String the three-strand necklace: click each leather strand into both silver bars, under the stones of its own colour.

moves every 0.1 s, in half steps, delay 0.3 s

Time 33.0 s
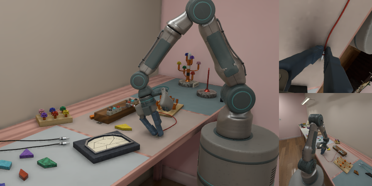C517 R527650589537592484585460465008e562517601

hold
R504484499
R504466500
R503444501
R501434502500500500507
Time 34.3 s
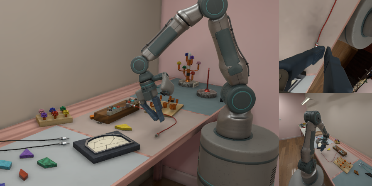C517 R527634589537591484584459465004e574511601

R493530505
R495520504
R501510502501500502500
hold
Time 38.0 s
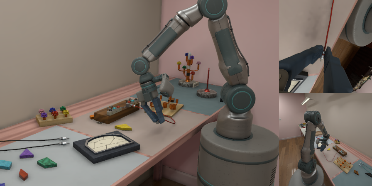C517 R528633589536591481582460459009e575511601

hold
R500496504505504507500
R494494507508510514500
R489490511509514522500
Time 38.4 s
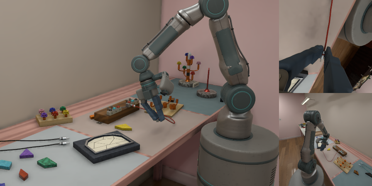C517 R528633589536591481582459459009e575511601

R484488515510516526500
R481488518512520530500
R479488517511522532500
R479486519509524533500
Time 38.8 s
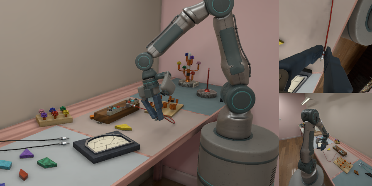C517 R525631591523596485582472450009e583508601

R479486519509524533500
R478486520509526533500
R476486520507526534500
R475486523504528533500
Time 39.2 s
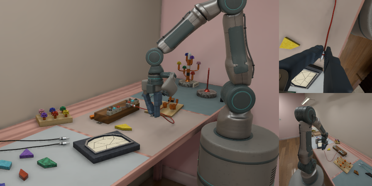C517 R521629594499599490576494436009e595506601

R474486526504528531500
R472486526501530530500
R472486526498530529500
R471488529497532525500
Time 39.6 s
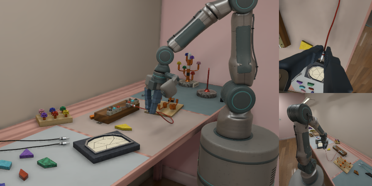C517 R516627598479598495564510424009e603505601

R469488531495534521500
R466488535491538516500
R466490535490538513500
R466492535488538507500
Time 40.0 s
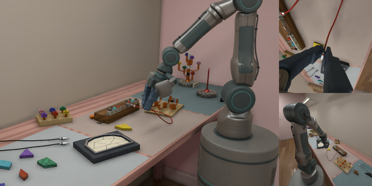C517 R510625604461592501543519412009e607504601

R467496537487538501500
R469500536484538493500
R471502535485536489500
R474504532487536484500
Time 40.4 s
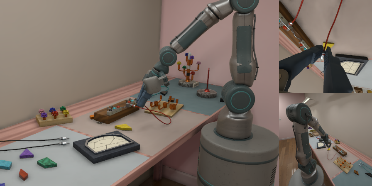C517 R502624612456590505513513402009e603505602

R478506530488534481500
R479510528489534478500
R481514527489532478500
R482518524493532477500
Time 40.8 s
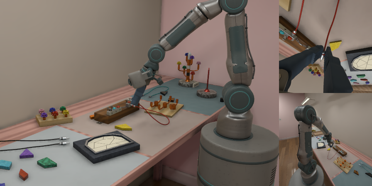C517 R496625619467594506489502401009e592506604

R485522521493532477500
R490526517495534476500
R493530516498534477500
R498530512498530479500
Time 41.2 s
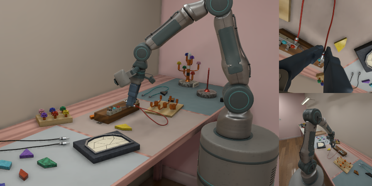C517 R492629624484599505467499406009e578510607

R500528506500524483500
R503524503500516489500
R503520501502510493500
R502516499
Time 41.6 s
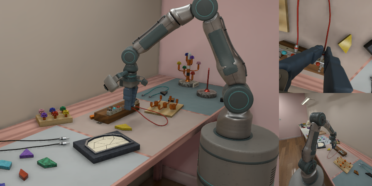C517 R491635626500600504448503415009e566515610

R502512499
hold
R503500501
R503498501
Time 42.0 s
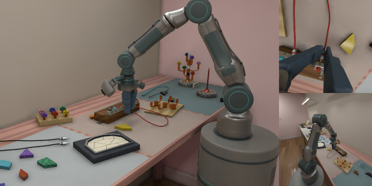C517 R491639626504600504444506417009e562517610

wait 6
R493498505498502501500
R487500510
R487500510500502500500
R491500506
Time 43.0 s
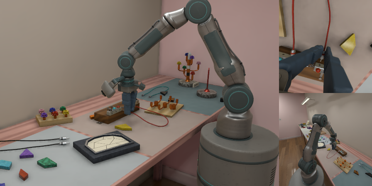C517 R491640626504600504444506417009e562517610

R495498504
R494498507
R494496507
R493496505
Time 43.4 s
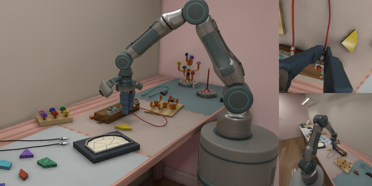C517 R488640628504600504443505418009e560518611

R494496507
R492498507
hold
hold
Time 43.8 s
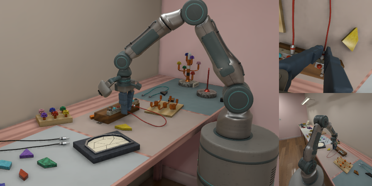C517 R487640629504600504443505418008e559519612

hold
R501496502501500502504
R504498500
R513504495
R523508487501502502500
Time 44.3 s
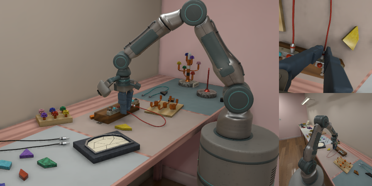C517 R486640629504600504443505418008e559519612

R519506488
hold
R503498501
R503498501500500500488
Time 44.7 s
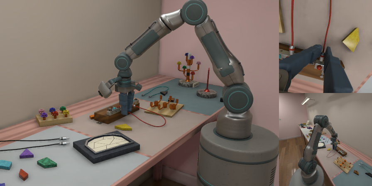C517 R488642628503600504442505418013e560518611

hold
hold
hold
hold
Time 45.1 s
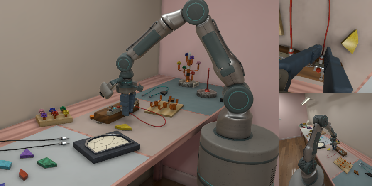C517 R489642627503600504442505418011e560518611

hold
R502496499497502497500
R502494499495502493500
R499494503
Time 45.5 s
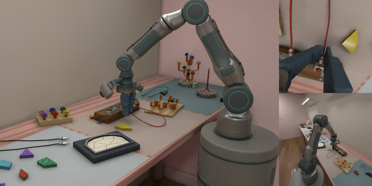C517 R489642627503600504442505418009e560518611

R496496506
R489496511
R484498513
R481498516
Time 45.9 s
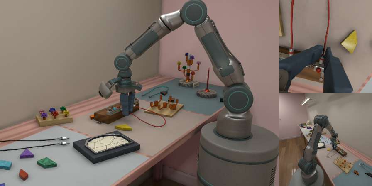C517 R489641627506600502442505419009e559519612

R477498518
hold
R484496513501500504500
hold
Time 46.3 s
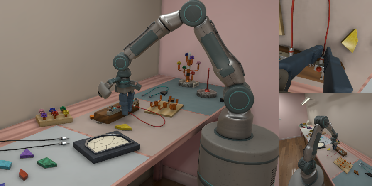C517 R487642628507600502442506419009e557521612

hold
R493496505
R502496499
R504496499
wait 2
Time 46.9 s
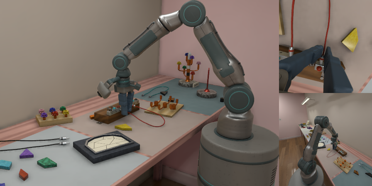C517 R487642628507600502441505419009e557520612

R502496499501500502510
R500496500500500500504
hold
hold
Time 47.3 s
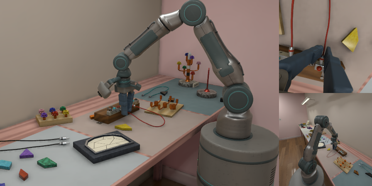C517 R487642628506600502441505419009e558520612

hold
hold
hold
R503474501501498502500
R503452503500496504523
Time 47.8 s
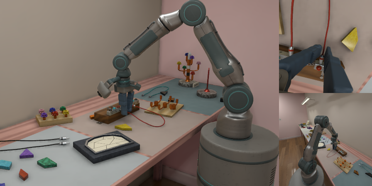C517 R487641628506600502441505419013e558520612

R506434515499486509500
R512432530499476513500
R515438550503468518500
R519446565505466519500
R524458577508466520500
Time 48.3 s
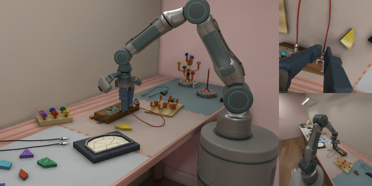C517 R488632630502600502447503415021e566515612

R523466581512466519500
R527472584515466516500
R527476586519464514500
R528482588520464512500
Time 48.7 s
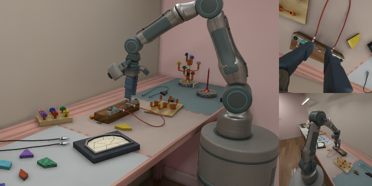C517 R492623643487599505468501405036e579510613

R529486590521466509500
R530488592521466505500
R531490595522464500500
R534494596519464495500
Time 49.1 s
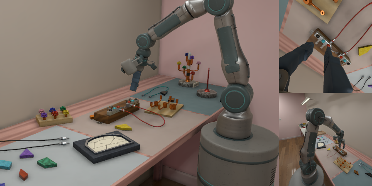C517 R497618660476596513492511401036e586508615

R534500596518464491500
R535504594514466486500
R534506592512466480500
R535508587506466476500
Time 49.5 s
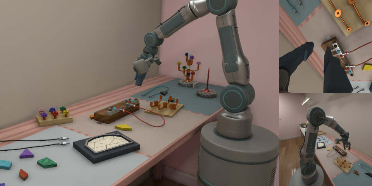C517 R503617680472594519516524404036e587509620

R532512582501468476500
R532514576496470474500
R530516570493472472500
R529518564491472471500
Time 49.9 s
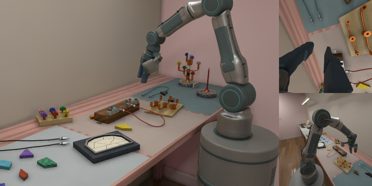C517 R510619698481596518542525413036e582513630

R528520560486474471500
R526524556485474472500
R524526551483476472500
R524530544481478473500
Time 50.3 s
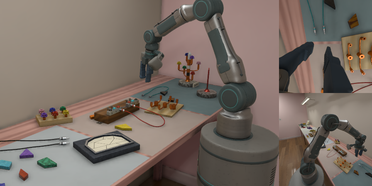C517 R516623712496599509563510423036e575520643

R522532539477478475500
R519536531475480475500
R517538526475480475500
R512534515479484480500
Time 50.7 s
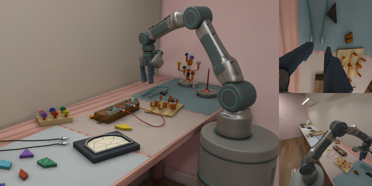C517 R521629723514599496575487435036e567533657

R507528506486488486500
R504516500492494490500
R503508497493496494500
R501506497497496497500
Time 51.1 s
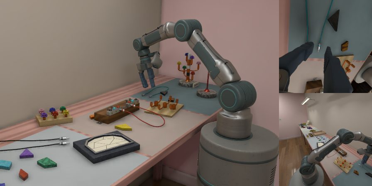C517 R524637728530594483579465449036e560548668

R501504497497498497500
R501502497
hold
hold
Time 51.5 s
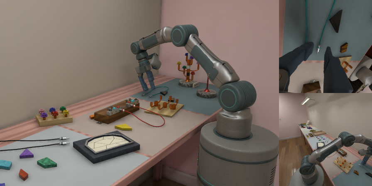C517 R524639728534592480579460453036e558552669

hold
hold
hold
R500496496
hold
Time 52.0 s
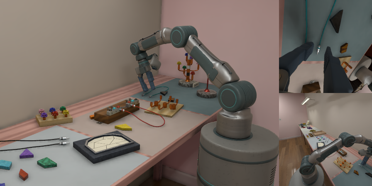C517 R525639728535591479578459453036e558552670

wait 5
R500520496500500500479
R502540495
R504548494
R505536496
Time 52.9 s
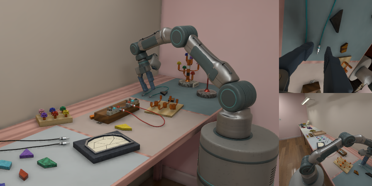C517 R524639728535591479578459453036e558552670

R505524496
R505516496
R505512496
R504510494
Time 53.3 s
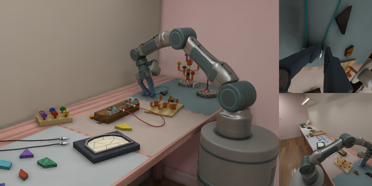C517 R525649727535591479578459453015e557555671

R504512494500500500497
hold
R504510494499500498494
hold
